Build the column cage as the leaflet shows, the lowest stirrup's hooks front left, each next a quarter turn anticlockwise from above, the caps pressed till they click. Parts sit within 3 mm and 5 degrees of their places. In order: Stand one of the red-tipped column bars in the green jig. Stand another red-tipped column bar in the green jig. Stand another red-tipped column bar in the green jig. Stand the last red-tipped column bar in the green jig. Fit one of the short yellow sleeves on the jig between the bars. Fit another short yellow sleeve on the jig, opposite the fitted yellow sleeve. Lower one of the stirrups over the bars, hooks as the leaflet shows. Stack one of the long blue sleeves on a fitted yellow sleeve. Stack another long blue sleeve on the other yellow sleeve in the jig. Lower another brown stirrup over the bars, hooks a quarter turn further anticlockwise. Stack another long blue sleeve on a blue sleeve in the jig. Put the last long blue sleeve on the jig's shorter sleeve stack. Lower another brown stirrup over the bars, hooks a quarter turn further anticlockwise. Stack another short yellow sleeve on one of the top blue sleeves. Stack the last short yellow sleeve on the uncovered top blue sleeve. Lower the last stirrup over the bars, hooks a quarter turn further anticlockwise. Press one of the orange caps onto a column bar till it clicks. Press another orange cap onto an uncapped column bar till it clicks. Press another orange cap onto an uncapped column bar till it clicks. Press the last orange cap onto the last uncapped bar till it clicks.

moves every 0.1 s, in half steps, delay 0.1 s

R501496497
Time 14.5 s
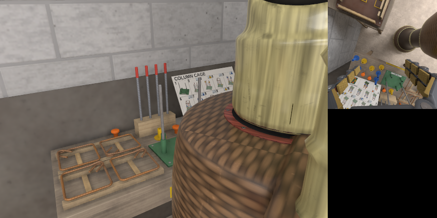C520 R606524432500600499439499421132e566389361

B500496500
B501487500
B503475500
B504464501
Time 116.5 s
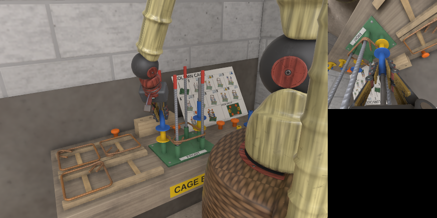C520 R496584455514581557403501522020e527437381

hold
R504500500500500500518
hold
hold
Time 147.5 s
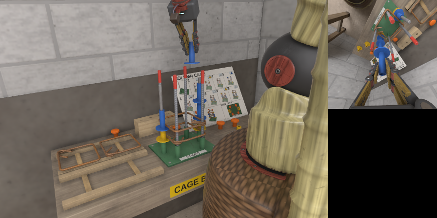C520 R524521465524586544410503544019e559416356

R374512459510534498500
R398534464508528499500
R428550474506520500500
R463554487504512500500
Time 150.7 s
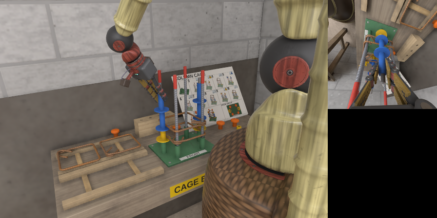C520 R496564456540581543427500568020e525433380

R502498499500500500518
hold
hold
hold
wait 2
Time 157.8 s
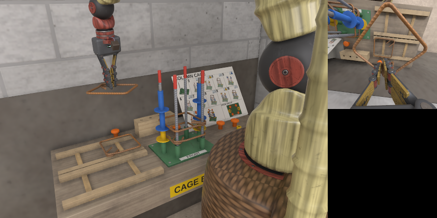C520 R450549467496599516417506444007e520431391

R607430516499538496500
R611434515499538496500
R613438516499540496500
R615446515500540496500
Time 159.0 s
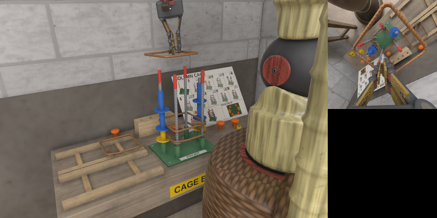C520 R515522476513598515402510520007e549417378

R537534503501514497500
R522536500
R508530499
R503516497
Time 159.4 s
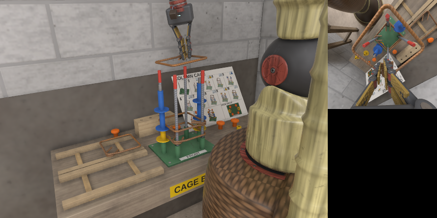C520 R524529478516598514405511530007e550418380

hold
hold
hold
hold
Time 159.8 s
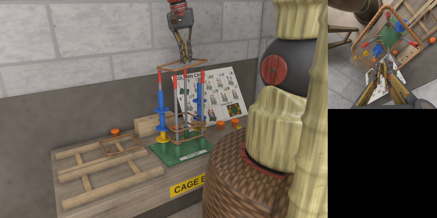C520 R524531478516598514405511530007e550419380

R499496496
hold
hold
R500494496
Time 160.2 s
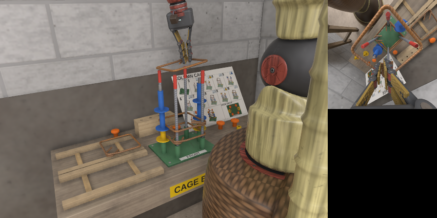C520 R524532478516598514405511530007e550419380

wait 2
R499498498500500511500
R499502498499500520500
R503502497500500522500
R502502495498500516500
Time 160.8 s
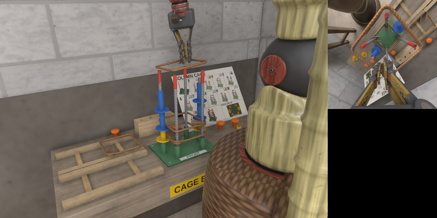C520 R523532478510598514405505530007e551418380

R501498497499500509500
hold
hold
hold
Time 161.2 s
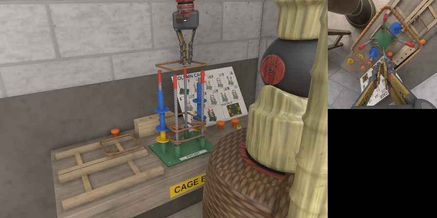C520 R524533478503599514405498530007e552418379

R500494496
hold
R500496496
R501506497499500503500
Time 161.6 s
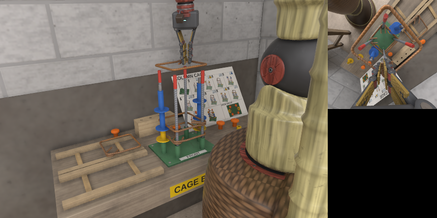C520 R524533478503599514405498530007e553418379

R499518498
R501524497
R500522496501498502500
R500526496
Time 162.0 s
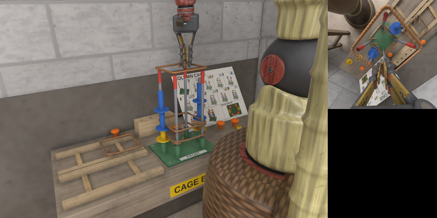C520 R524536478502599513405498530007e552419381

R500534496
R500546496
R501550497
R501546497
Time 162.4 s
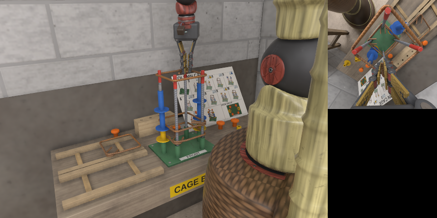C520 R524544478501599514405497530007e551421383

R501538497
R500528496
R500524496
R500524496
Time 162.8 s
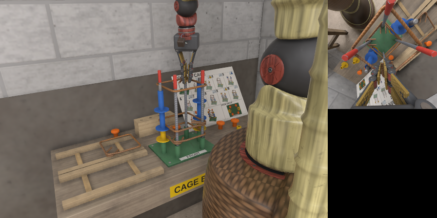C520 R524553478501599514405497530007e550423388

R500532496
R500544496
R501552497
R500554496
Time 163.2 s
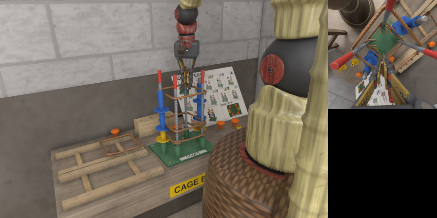C520 R524561478501599514405497530007e549425391

R499546498
R499534496
R500522496
hold
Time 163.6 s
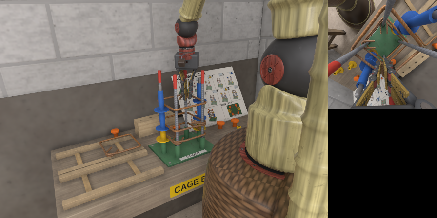C520 R524571478501599513405497530007e547429397

hold
R501496497
hold
hold
R501498497500500500510
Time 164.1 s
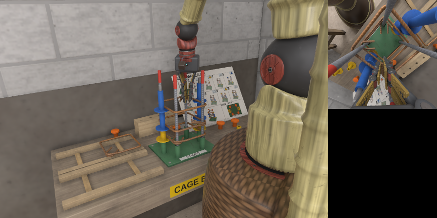C520 R524573477501599514405497530007e546430398

R501498497500500500508
hold
hold
hold
hold
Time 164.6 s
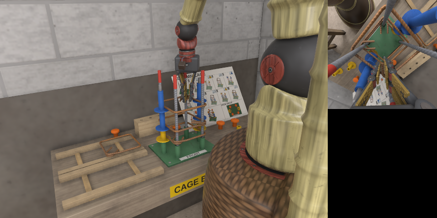C520 R524573477501599513405497530014e546430398

hold
hold
R501462497
R501424497
R499384498
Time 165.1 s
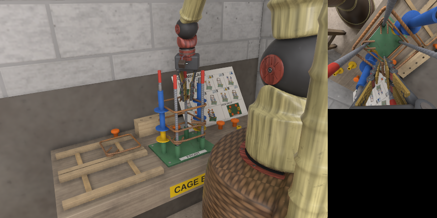C520 R524569478501599514405497530015e547429397

R500372496
R500360500
R504362500500498500523
R520378503499486503500
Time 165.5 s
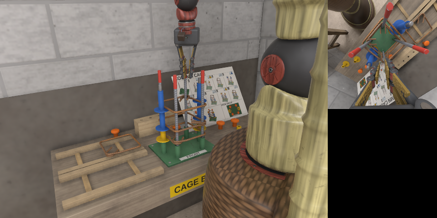C520 R524544477501599514404496529015e551421385

R541402506498468507500
R566456511500450511500
R584510512505438513500
R593554513507432512500
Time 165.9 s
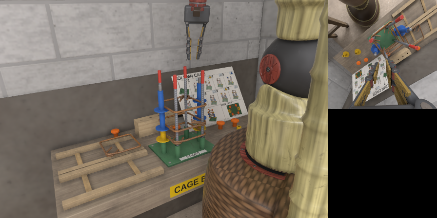C520 R533529479491599514401491505026e556417376

R591568514510432513500
R589580515514434514500
R588588511516436513500
R585592510520436512500
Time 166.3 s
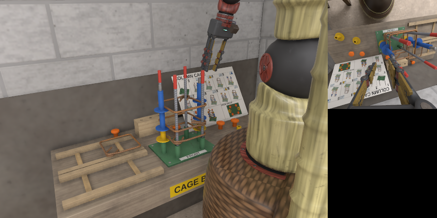C520 R551544483474596513411482459038e563420384

R583598510522438513500
R581604509524442512500
R580608507524444512500
R576610507526448511500
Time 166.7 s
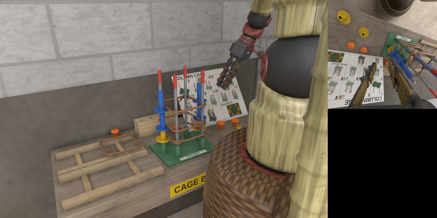C520 R567565485459591513437482424038e573431399

R572612509526452511500
R563614508525458510500
R553614505524462508500
R539606502519472505500
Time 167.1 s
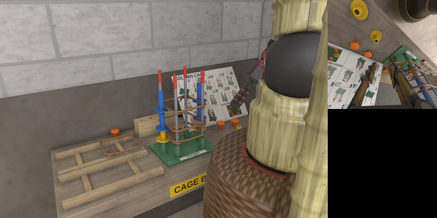C520 R581588487447584512466492406038e588448414

R528592500514482503500
R514570499508490499500
R506552498504496499500
R500526500
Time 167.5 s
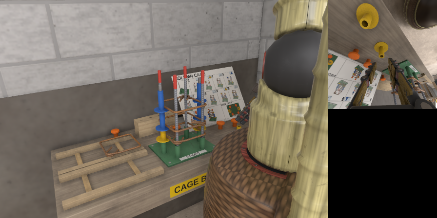C520 R586605488444582512478499402038e597464423

hold
hold
hold
hold
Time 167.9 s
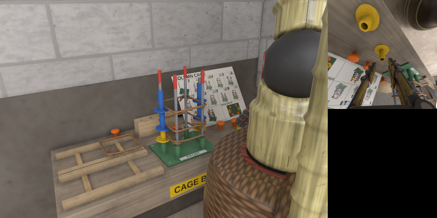C520 R586608488444582512478499402038e597467424

R496514500
R491532499
R491546499
R497542499500500500462
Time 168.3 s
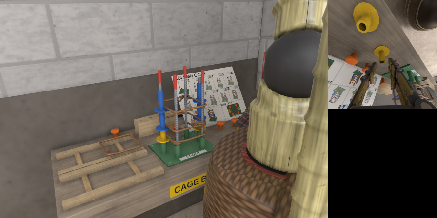C520 R585612488444582512478499402038e597469425

R501534497
R501524497
R500512496
hold
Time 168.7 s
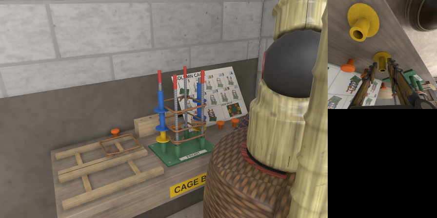C520 R585620488444582512478499402030e599475428

hold
hold
hold
hold
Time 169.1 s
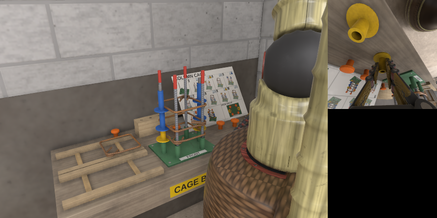C520 R585620488444582512478499402020e599475428

hold
R500494500
hold
hold
hold
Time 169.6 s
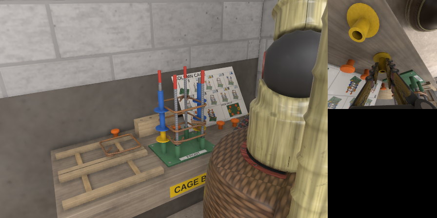C520 R585620489444582512478499402019e598475428

R499458498
R499418498
R495376498
R484362491498500501500
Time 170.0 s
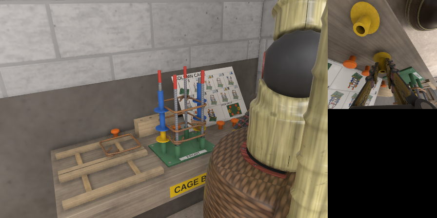C520 R585613489444582512478500403019e597470426

R470356490498502501500
R457360489498504501500
R443366486501506502500
R431370482501506502500
